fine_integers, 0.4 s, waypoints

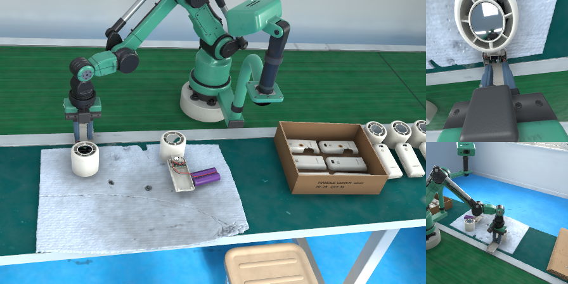R 335 162 49, 0 0 -100, 100 6 0, 17. Camera 348 1060 833, -26 -71 -65, -96 22 15
33511,16158,4909,21554,22824,50,1685

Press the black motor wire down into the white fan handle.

33518,16199,5283,21560,22824,50,1683
